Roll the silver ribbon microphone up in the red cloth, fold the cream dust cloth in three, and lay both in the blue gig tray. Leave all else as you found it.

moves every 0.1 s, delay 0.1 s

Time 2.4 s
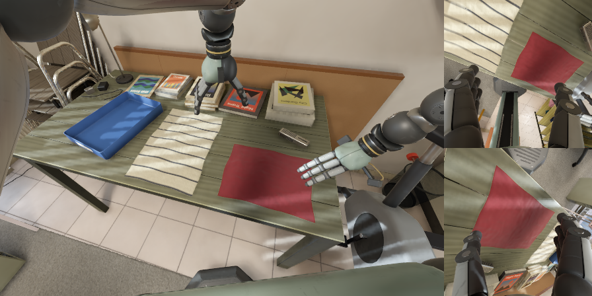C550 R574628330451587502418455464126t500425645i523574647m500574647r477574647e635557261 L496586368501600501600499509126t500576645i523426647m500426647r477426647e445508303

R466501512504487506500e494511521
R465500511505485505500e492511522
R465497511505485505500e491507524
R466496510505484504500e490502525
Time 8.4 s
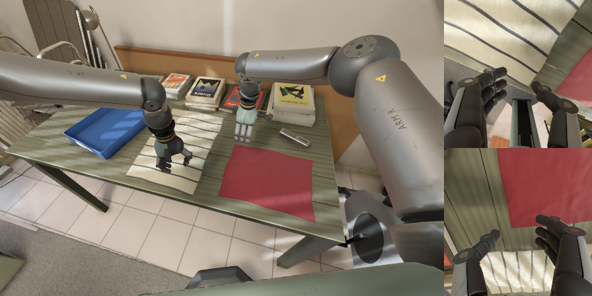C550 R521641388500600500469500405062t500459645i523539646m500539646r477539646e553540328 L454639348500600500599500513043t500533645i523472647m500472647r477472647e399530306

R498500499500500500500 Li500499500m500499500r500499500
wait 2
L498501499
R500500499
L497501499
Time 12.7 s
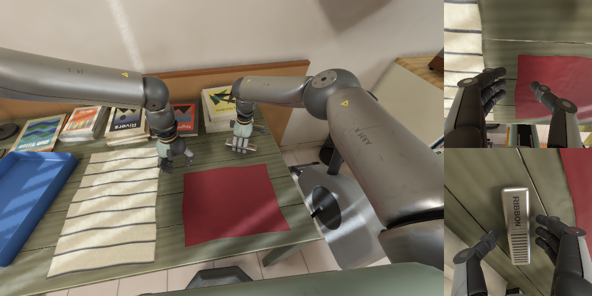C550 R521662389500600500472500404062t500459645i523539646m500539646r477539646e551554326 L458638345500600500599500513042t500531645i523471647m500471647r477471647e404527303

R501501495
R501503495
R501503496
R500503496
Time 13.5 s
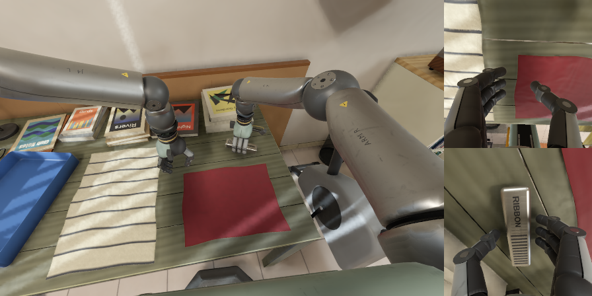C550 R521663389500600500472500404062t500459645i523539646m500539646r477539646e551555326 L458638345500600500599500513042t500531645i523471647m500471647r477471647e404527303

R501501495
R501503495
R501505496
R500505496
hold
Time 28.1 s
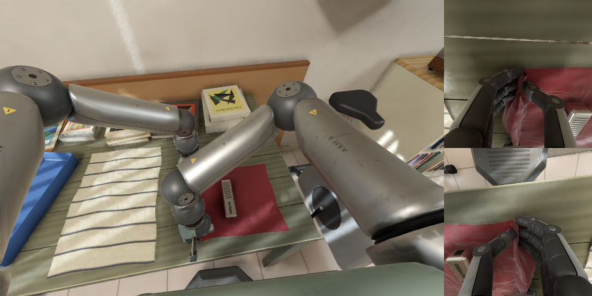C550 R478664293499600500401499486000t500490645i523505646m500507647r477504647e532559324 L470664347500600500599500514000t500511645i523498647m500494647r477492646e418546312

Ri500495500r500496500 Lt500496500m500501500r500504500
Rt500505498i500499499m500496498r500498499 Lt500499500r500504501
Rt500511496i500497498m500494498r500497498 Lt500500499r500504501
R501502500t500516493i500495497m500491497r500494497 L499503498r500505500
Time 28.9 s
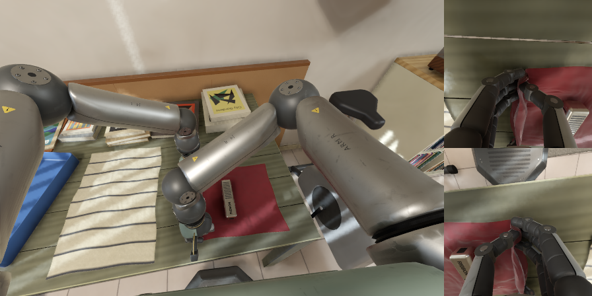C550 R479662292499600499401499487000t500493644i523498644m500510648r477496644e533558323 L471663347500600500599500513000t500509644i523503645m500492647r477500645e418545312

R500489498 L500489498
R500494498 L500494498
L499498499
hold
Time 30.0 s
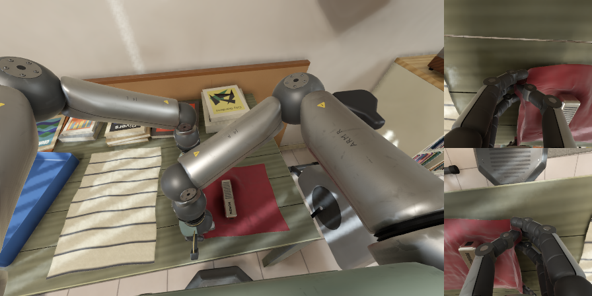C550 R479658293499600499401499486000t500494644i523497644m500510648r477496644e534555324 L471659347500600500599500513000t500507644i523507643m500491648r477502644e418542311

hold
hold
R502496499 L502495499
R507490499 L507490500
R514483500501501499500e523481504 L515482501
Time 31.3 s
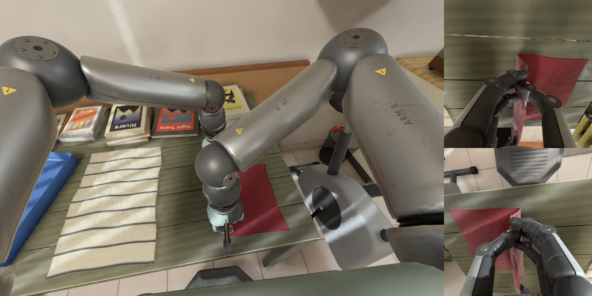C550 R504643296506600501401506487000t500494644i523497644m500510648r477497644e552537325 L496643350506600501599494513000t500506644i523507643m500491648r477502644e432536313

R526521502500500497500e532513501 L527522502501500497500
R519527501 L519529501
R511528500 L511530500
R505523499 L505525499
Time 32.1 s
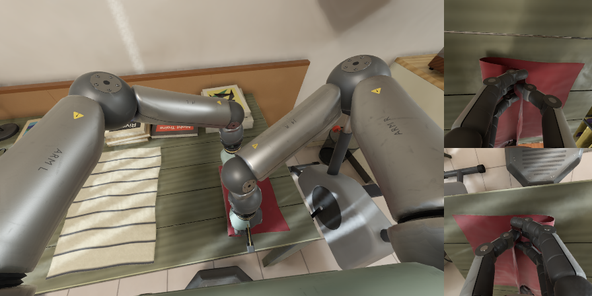C550 R518659297510599501401510487000t500494644i523498644m500510648r477498644e560548326 L510659352510600501599490513000t500506643i523506643m500490648r477500644e445549314

R501500499t500475501i500525501m500519499r500521501 L501501497t500524502i500473502m500481499r500475501
R501500499t500483501m500513500r500516500 L501500497t500516501i500482500
R502499499i500510500m500506500 L501500498m500493500
R503499499 L502500498
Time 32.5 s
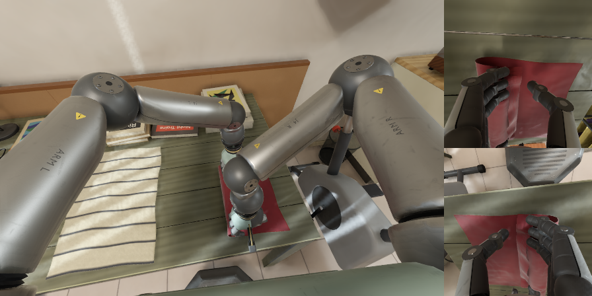C550 R519658298510599501401510487039t500471645i523526646m500528646r477525646e562547326 L512659352510599502599490513039t500529645i523473647m500472646r477473646e446550314

R505500499 L504500498
R508500499 L508500499
R511500500 L510501499
R513502500 L512502499
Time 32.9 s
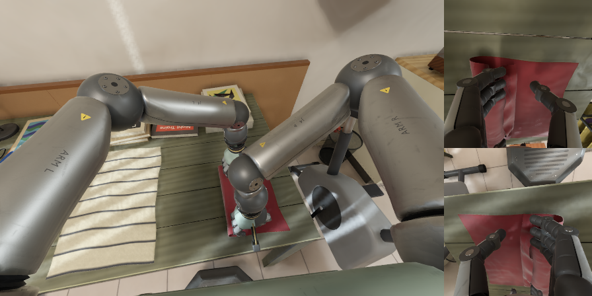C550 R522658298510599501401510487041t500469645i523529646m500529647r477529646e565547326 L514659353510599502599490513042t500530645i523471646m500471647r477471646e449550314

R514504500 L512503499
R514501500 L512501499
R513496500e530495492 L511498499
R510487500e530488491 L510490499
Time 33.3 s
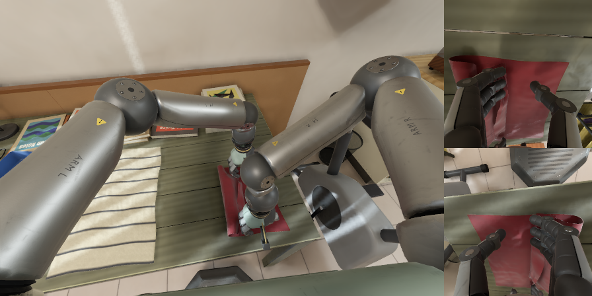C550 R528659299510600501401510487042t500469645i523529647m500529647r477529646e572547324 L520659353510599502599490513042t500530645i523471646m500471647r477471646e455551313

R506479502500498500500e531482490 L505483499500499500500
R497474506499494502500 L494479501499496501500
R487473510499490503500 L480479503499493502500
R479473514499487504500 L465479507499491504500
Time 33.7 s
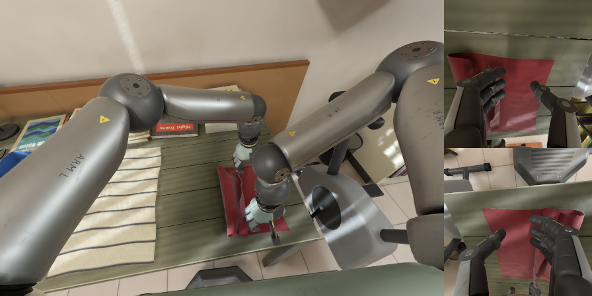C550 R530650302507600501402507481042t500469645i523529647m500529647r477529646e579537321 L522651355509600501598491517042t500530645i523471646m500471647r477471646e455546312

R475475516498486505500 L455481509498489505500
R478481513498488504500 L453482509498488504500
R485488508499492503500 L456484508499489504500
R492495502 L467489505499492504500
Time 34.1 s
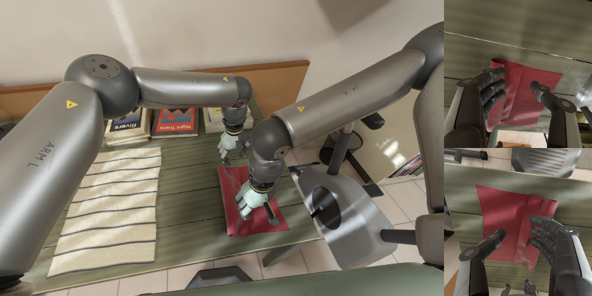C550 R522640308501600500407501462042t500469645i523529647m500529647r477529646e581531319 L505642360503600501594497533042t500530645i523471646m500471647r477471646e445540313

L477493502499494503500
L489497499
hold
hold
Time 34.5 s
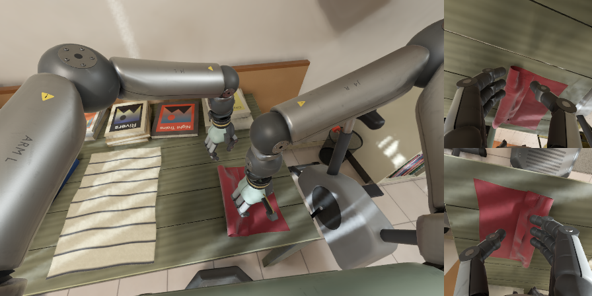C550 R521639309500600500408500461042t500469645i523529647m500529647r477529646e581531319 L497639362500600500592500539042t500530645i523471646m500471647r477471646e442538313

hold
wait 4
B500500495
B500499482
R498500499 B501498465
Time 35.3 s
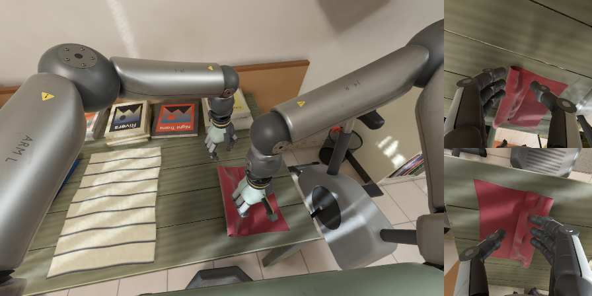C550 R521639309500600500408500461042t500469645i523529647m500529647r477529646e583531318 L497639362500600500592500539042t500530645i523471646m500471647r477471646e444538313

B501497450
R500500498 B501496441
B500496439
B500496445
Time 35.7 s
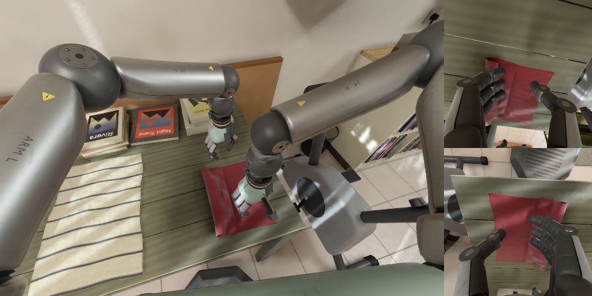C550 R521639309500600500408500461042t500469645i523529647m500529647r477529646e581531319 L498639362500600500592500539042t500530645i523471646m500471647r477471646e443538313

B500497458
B501498473
L495502497
hold
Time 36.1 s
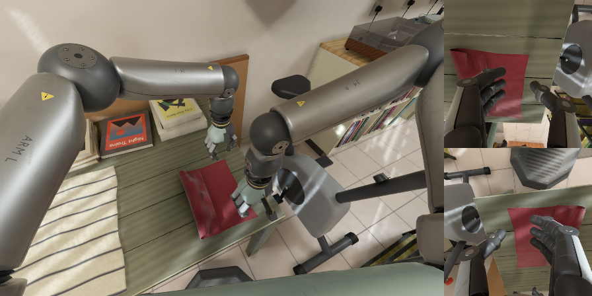C550 R520639309500600500408500461042t500469645i523529647m500529647r477529646e580531319 L497639362500600500592500539042t500530645i523471646m500471647r477471646e441538313

hold
hold
hold
hold
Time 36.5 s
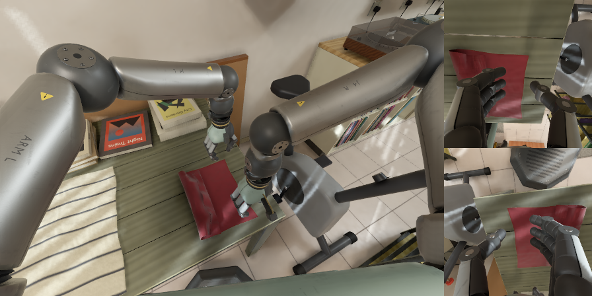C550 R521639309500600500408500461042t500469645i523529647m500529647r477529646e581531319 L497639362500600500592500539042t500530645i523471646m500471647r477471646e442538313

hold
hold
hold
hold
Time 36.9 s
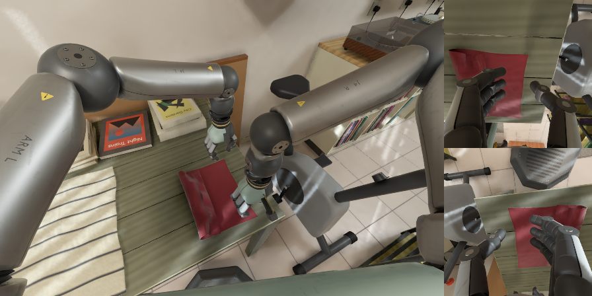C550 R521639309500600500408500461042t500469645i523529647m500529647r477529646e581531319 L497639362500600500592500539042t500530645i523471646m500471647r477471646e442538313

R499505499 L497506497
R497517500 L495518498
R495528501500499501500 L493529499
R494532501 L492533499500499500500
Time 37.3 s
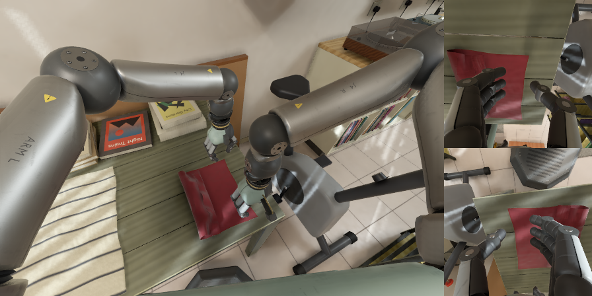C550 R520644309500600500408500461042t500469645i523529647m500529647r477529646e580536321 L496644362500600500592500539042t500530645i523471646m500471647r477471646e442543314

R495530500500499501500 L493532499
R496528499 L496530497
R498526499 L497527497
R498525498 L498527497
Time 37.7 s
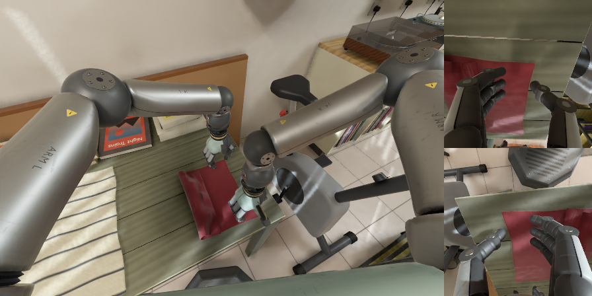C550 R519657310499600500408499460042t500469645i523529647m500529647r477529646e578546323 L495657362500600500592500540042t500530645i523471646m500471647r477471646e444551314

R499522498 L497524497
R498513499 L497515497
R498506498 L497507496
R498503498 L497506496
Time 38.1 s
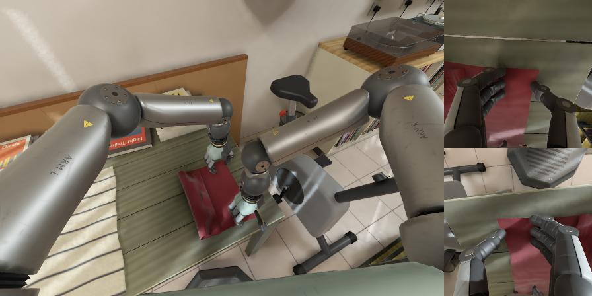C550 R519664310499600500408499460042t500469645i523529647m500529647r477529646e577551323 L495665362500600500592500540042t500530645i523471646m500471646r477471646e445555314

R499503499 L497505496r500500501
R499503499499500500500
hold
Li500500501
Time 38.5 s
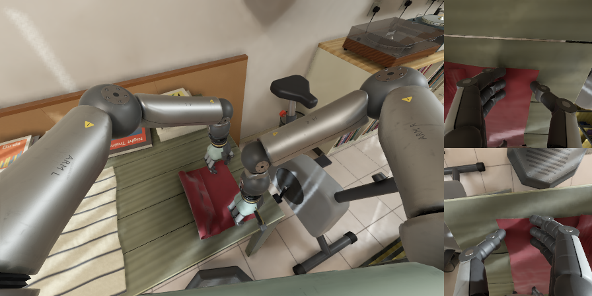C550 R519664310499600500408498460042t500469645i523528646m500529646r477529646e577552324 L495665363500600500592500540042t500531645i523471646m500471646r477471646e445555315

Ri500501500
Rt500503500i500498500m500498500r500498500 Lt500497500i500502501m500502501r500502501
R497502498t500505500i500496500m500495500r500495500 L496504495t500495500i500505500m500504500r500504500
R496502498 L496504495500500501500t500495500i500505500m500505500r500505500
R496502498t500505500i500496500m500495500r500496500 L496504495t500495500i500506500m500505500r500505500
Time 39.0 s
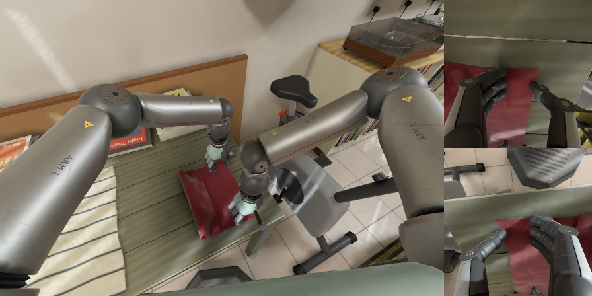C550 R518664310499600500408499460036t500472645i523526646m500525646r477525646e577552324 L494665363499600500592501540036t500528645i523475647m500474647r477474646e446555314

R496502498t500505500i500496500m500496500r500496500 L495504494t500495500i500505500m500505500r500505500
R496501498i500496500m500496500r500496500 L494503494t500495500i500505500m500505500r500504500
R496502498t500504500i500496500m500496500r500496500 Lt500495500i500506500m500505500r500504500
R496502498t500504500i500496500m500496500r500496500 L495503495t500495500i500505500m500505500r500504500
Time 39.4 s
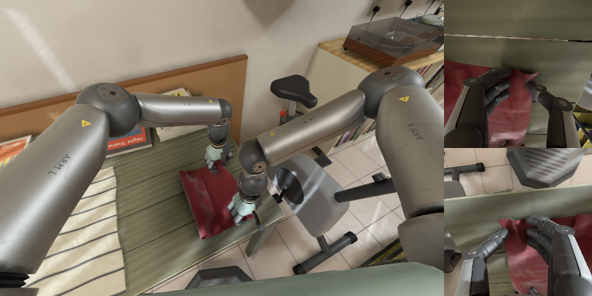C550 R518664310499600499408499460028t500476645i523522646m500522646r477522646e576552324 L494665362499600500592501540027t500524645i523480647m500480646r477479646e444554314

R496502498t500504500i500496500m500496500r500496500 L495504494t500495500i500505500m500505500r500504500
R495502498t500504500i500496500m500496500r500496500 L495504495t500495500i500505500m500505500r500504500
Rt500504500i500496500m500496500r500496500 L495503495t500495500i500505500m500505500r500504500
R496502499t500504500i500496500m500496500r500496500 L495504495t500495500i500505500m500505500r500504500
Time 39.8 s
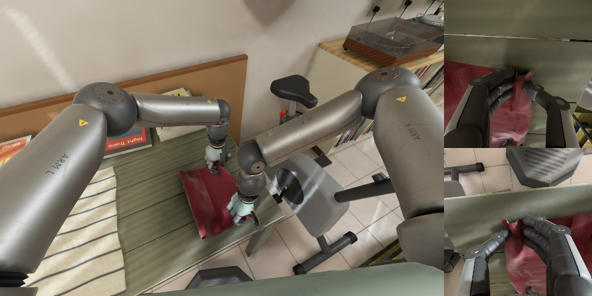C550 R516664310499600500408499460018t500481644i523516646m500516646r477517646e575552324 L493665361499600500592501540015t500519645i523486647m500486647r477484646e443554315

R495502498i500496501m500496501r500496501 L495504495t500495500i500505500m500505500r500504500
R495502498t500503501i500496501m500496501r500496501 L495504494t500495500i500505500m500505500r500504500
R496502498t500503501i500496501m500496501r500496501 L495503494t500495500i500505500m500505500r500504500
R496502498t500504500i500495500m500495500r500495500 L495504495t500495500i500505500m500505500r500504500
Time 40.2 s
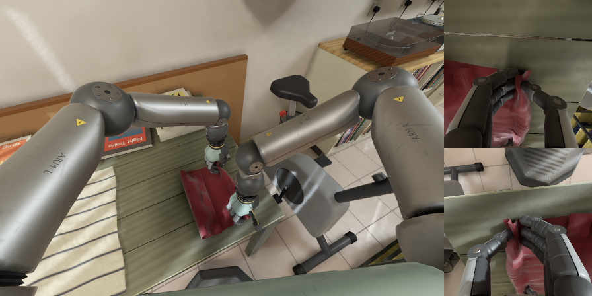C550 R515664310498600499408498460009t500484645i523511647m500511647r477511647e574552325 L492665360499600500592501540005t500514645i523492647m500491646r477489646e442554315

R496502498t500504500i500495500m500495500r500495500 L495504495t500495500i500505500m500505500r500504500
R496502498t500505500i500495500m500495500r500495500 L494503495t500495500i500505500m500505500r500504500
Ri500495500m500495500r500495500 Lt500495500i500505500m500505500r500504501
R498502499t500504500i500495500m500495500r500495500 Lt500499500m500506500r500504501
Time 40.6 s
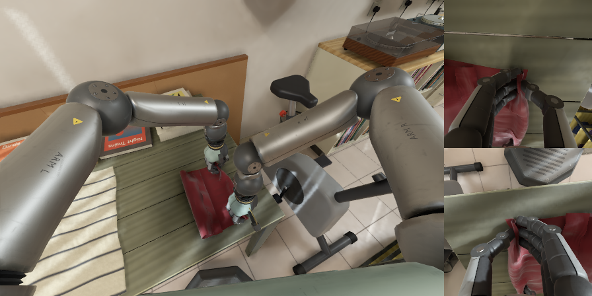C550 R514664310498600499408498460001t500488645i523505647m500506647r477506647e573552325 L492664360499600500592500540000t500512646i523497647m500494647r477493647e441554315

Rt500501500i500495500m500494500r500495500 Lt500499499m500502499r500505500
Rt500503499i500499499m500497499r500499499 Lr500506500
Rt500510496i500497498m500494497r500496498 Lt500492497i500503499m500505498r500502499
R499502499t500516493i500494497m500491496r500494497 Lt500486495i500506497m500508497r500504497
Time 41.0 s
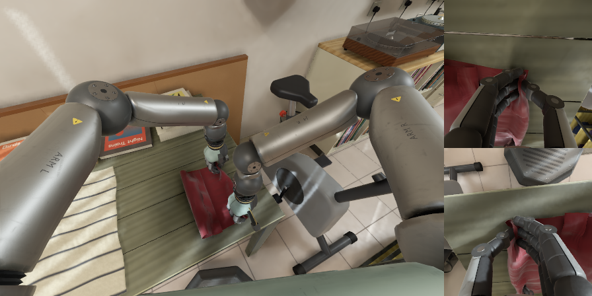C550 R514664310498600499408498460000t500487645i523501646m500505647r477503646e573552325 L491664360499600500592501540000t500513646i523499647m500495647r477498647e441554315

R498499498t500517492i500494497m500490496r500493497 L496501496t500482492i500508496m500511496r500505496
R498496498 L495497496
R497491497 L495492496m500512495
R497487497t500512494i500499500 L496488496
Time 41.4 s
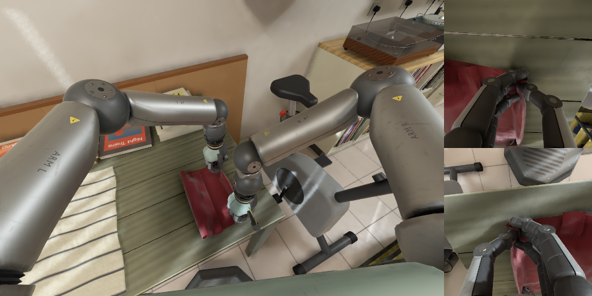C550 R514662309498600499408498460000t500493643i523496643m500509649r477498644e573551324 L491663359499600500592501540000t500507644i523507643m500491649r477502643e440552314

R497488497m500486494 L497489496r500501500
R497492498 L497493497
R498497498 L497497498
hold
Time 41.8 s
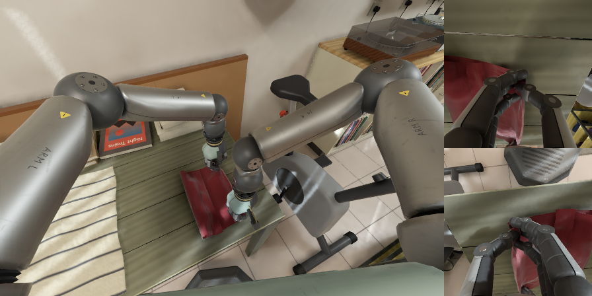C550 R513658309498600499408498460000t500493643i523495643m500509649r477498644e573548324 L490659359499600500592501540000t500505643i523507643m500490649r477502644e438550314

hold
hold
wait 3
R496496497 L494496496
R492490495501501499500 L490490494500500499500
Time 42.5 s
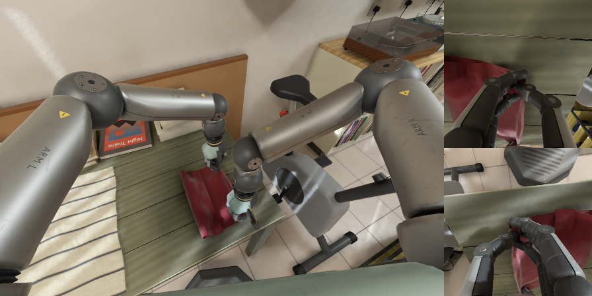C550 R513658309498600499408498460000t500493643i523495643m500509649r477498644e572548324 L490659359499600500592501540000t500505643i523507643m500490649r477502644e438549314

R484481492 L484483492
R478475489 L479477490
R474474487500500499500 L474475488
R471476486e484486500 L471477487499500501500
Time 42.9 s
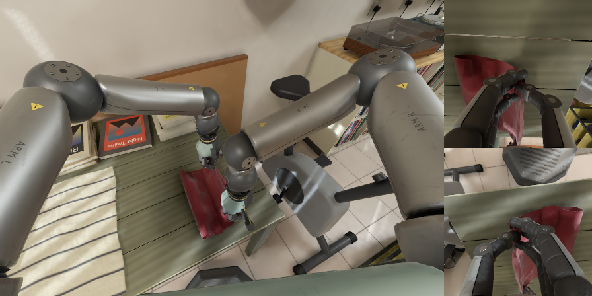C550 R508651306499600500408499460000t500493643i523495643m500509649r477497644e566544325 L485651357500600500592500540000t500505643i523507643m500490649r477502644e430544313

R468480485499500501500e484489499 L469481486499500502500
R465484484499500503500 L466484484498500503500
R464490484499500503500 L465489484498500503500
R463494483499500503500 L464494484498500504500
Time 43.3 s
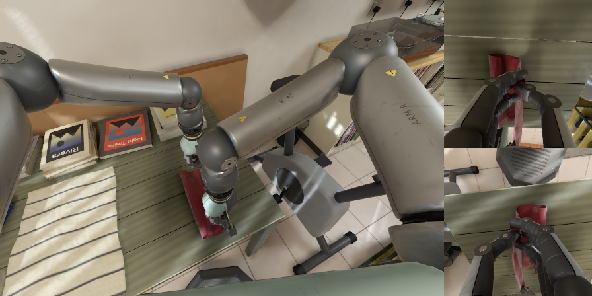C550 R495642301497600499408497460000t500493643i523495643m500509649r477497644e554538325 L472642351498600499592503540000t500505643i523507643m500490649r477502644e418536310

R464502483498500503500 L464503484498500504500
R466511485498500503500 L467510485499500503500
R470520487499500503500 L470519487499500503500
R475527489500500502500e490522501 L475526489
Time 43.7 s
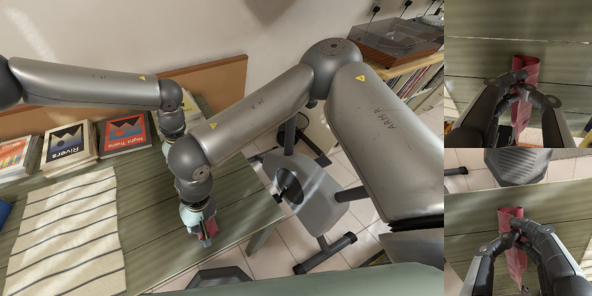C550 R479642294493600496408492461000t500493643i523495643m500509649r477497644e541541325 L458643345493600497591508540000t500505643i523507643m500490649r477502644e407535307

R483533491e495523502 L483531492
R490533495500500501500e500524501 L489530494
R496526497 L495524497
R499518498t500511495m500486494 L498517498t500490495i500499500
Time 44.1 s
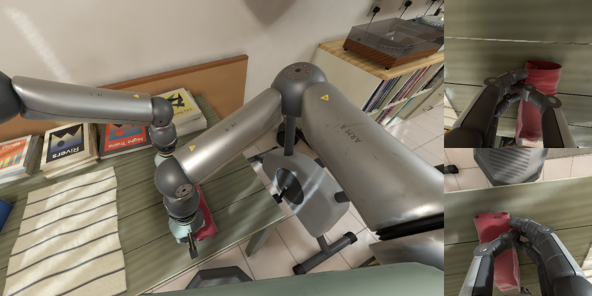C550 R472655291491600496409490461000t500493643i523495643m500509649r477497644e533551324 L450655341491600496591510539000t500505643i523507643m500490649r477502644e404541307

Rt500503498i500508502m500494496r500507501 L499508499t500498498i500491502m500507495r500493501
R499503498t500488501i500518503m500508498r500521503 Lt500513501i500479503m500492497r500481502
Rt500477502i500530503m500515498r500527503 Lt500524502i500468503m500482497r500477502
Rt500476502m500518499r500520502 Lt500526502i500476502m500482499r500476502
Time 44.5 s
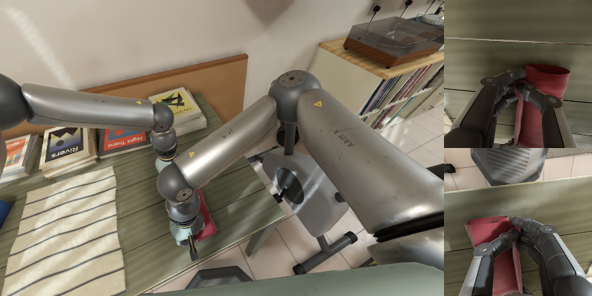C550 R471658290491599496409490461005t500489643i523506645m500512647r477509646e532553323 L449658341491600496591510539005t500510643i523495645m500488647r477491645e404544307

Rt500484501i500518501m500514500r500516500 Lt500517501i500481501m500486500
Ri500509500 Lt500508500m500494500
Li500495500
Rr500502500
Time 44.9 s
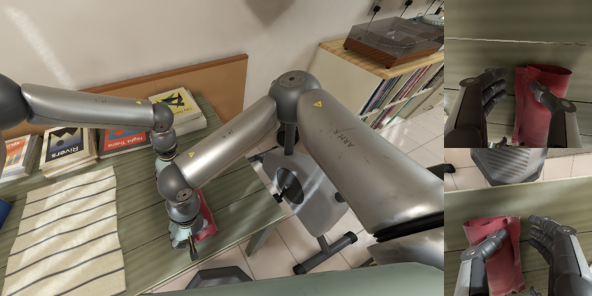C550 R471658290491599496409490461040t500470645i523528647m500528647r477528647e532553323 L449658341491600496591510540041t500530645i523472647m500471647r477472647e404544307

hold
hold
R498500499 L498500498
R497500498 L497500497
R496500497 L496500497
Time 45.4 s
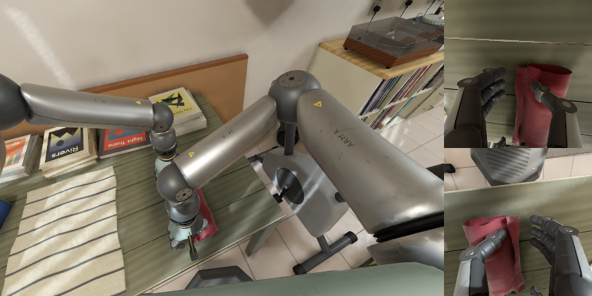C550 R471658290491599496409490461041t500470645i523529647m500529647r477529647e532553323 L449658341491600496591510539042t500531645i523471647m500471647r477472647e403543307

R496500497 L495500497
R495500497 L494500497
R493500496 L493500496e511501505
R490501495 L490500495
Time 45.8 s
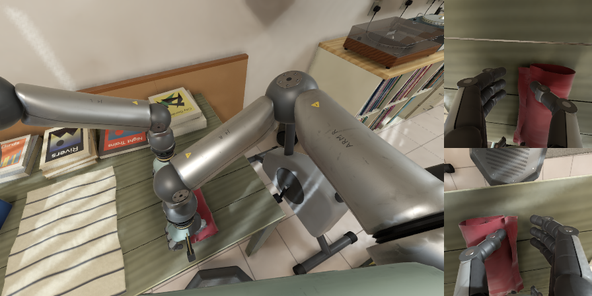C550 R469658289491599496409490461041t500470645i523529647m500529647r477529647e530554323 L447658340491600496591510539042t500531645i523471647m500471647r477472647e402543306

R488501494 L487501493
R486503493 L485504492
R485503493 L485504493
R485502493 L485503493
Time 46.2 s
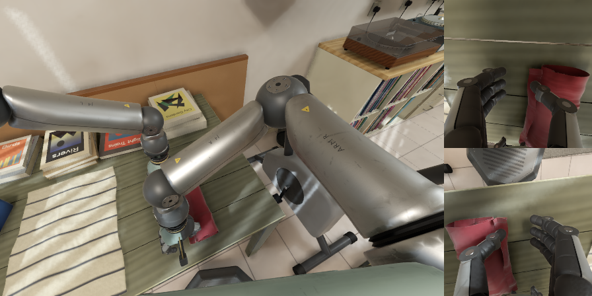C550 R464659288491600496409490461041t500470645i523529647m500529647r477529647e526555322 L442659338491600496591510540042t500531645i523471647m500471647r477472647e398543304

R486500493 L485500493
R487492494 L486492493500499500500
R490485496500499500500 L488484495500498500500
R497482505501496500500 L493482500500495500500
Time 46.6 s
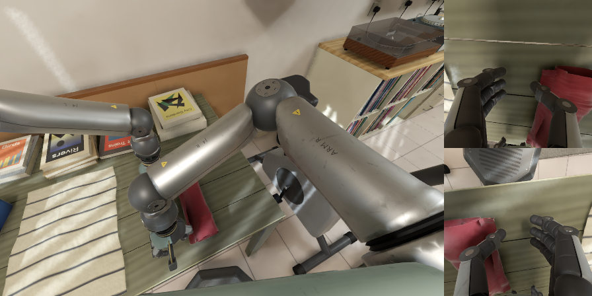C550 R459656285491599496409490460041t500470645i523529647m500529647r477529647e520554319 L437656336491600496591509541042t500531645i523471647m500471647r477472647e392541300

R504483515501493499500 L497484505500492500500
R514488529500489499500 L502488512501487500500
R522492538500485499500e542483513 L505491517502483499500
R526493543501483499500 L507493519501481499500
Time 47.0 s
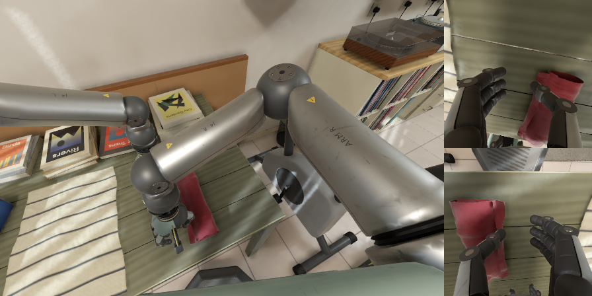C550 R464650297492600496416491446041t500470645i523529647m500529647r477529647e529546322 L437650341493600496582508557042t500531645i523471647m500471647r477472647e392539300

R526493542501483499500 L507494519501482499500
R526493542501483499500 L507494519502482499500
R526493543501483499500 L506493519502481499500
R526494543501483499500 L506493518501481499500
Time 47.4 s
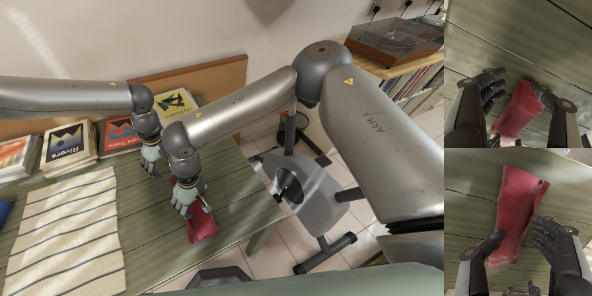C550 R476647317494600496433493426041t500470645i523529647m500529647r477529647e543540324 L440647350495600496562506578042t500531645i523471647m500471647r477472647e396540303

R526494542501483498500e528489501 L507494518501481499500
R526493543502483499500e523487499 L507494518502481499500
R525493543501483499500 L507493519502481499500
R525494542501484499500 L507493518502482499500
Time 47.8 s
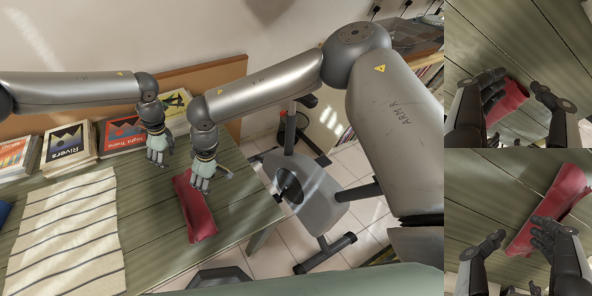C550 R486644334496600497452495413041t500470645i523529647m500529647r477529647e550535324 L444644358497600497541504591042t500531645i523471647m500471647r477472647e400541305

R526494543502483499500 L507494518501482499500
R526494543502483499500 L506494517501481499500
R526493543501483499500 L507494517502481499500
R526493543501483499500 L506494517502482499500
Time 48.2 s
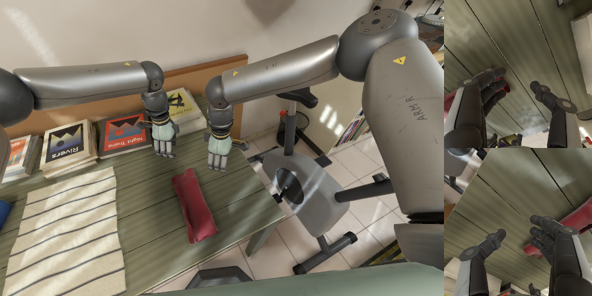C550 R500641356498600498478497402041t500470645i523529647m500529647r477529647e556530323 L447641368499600498510502600042t500531645i523471647m500471647r477472647e407543308

R525492542502483499500e502510503 L505495515501484499500
R524493540502483499500e502515504 L504497510501488499500
R522495535501485499500e498519505 L503498505501492500500
R517496527501489499500e496519505
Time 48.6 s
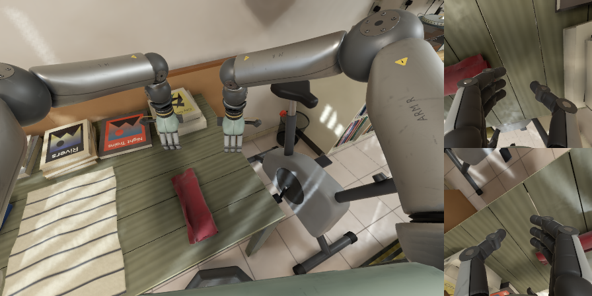C551 R510639372500600499500499400041t500470645i523529647m500529647r477529647e557531323 L450639374501600500492501600042t500531645i523471647m500471647r477472647e411543309

R511498517501493499500 L498500497500499500500
R505499507501496500500
L498502496
hold
